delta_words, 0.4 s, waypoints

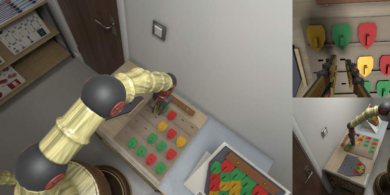R 88 955 407, -9 99 -9, 76 0 -65, 20. Base. Camera 1042, 2 89 46, 100 -2 0

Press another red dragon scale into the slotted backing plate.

R right 83 down 12 near 8 tipright 1 B500500500
